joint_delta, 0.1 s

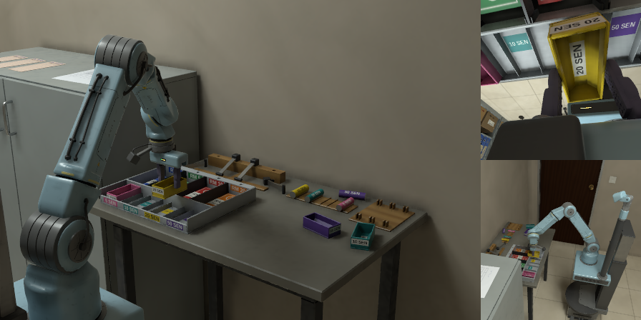R joints -10 32 16 101 -27 57 13, 535 188 101, 0 0 -100, 6 -100 0, 45. Torso joints 445. Base. Camera -616 -1030 724, 73 60 -32, 63 -78 -1

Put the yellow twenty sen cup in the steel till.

R482503491514509478547496 B500500500
